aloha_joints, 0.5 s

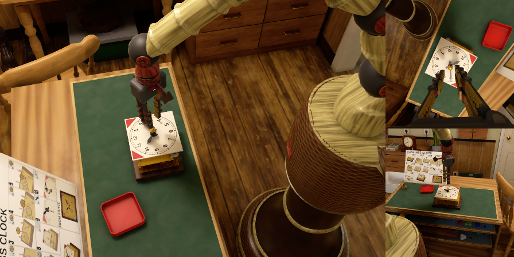R joints 2 24 26 84 0 45 44, 648 -21 211, -1 0 -100, 72 69 -1, 29. Torso joints 389. Base. Camera 557 718 1220, -3 -57 -82, -100 1 3
[0.035, 0.425, 0.460, 1.468, -0.004, 0.793, 0.772, 0.22, 0.389, 0.000, 0.000, 0.000]

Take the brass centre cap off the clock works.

[0.038, 0.441, 0.474, 1.466, 0.000, 0.754, 0.766, 0.22, 0.389, 0.000, 0.000, 0.000]
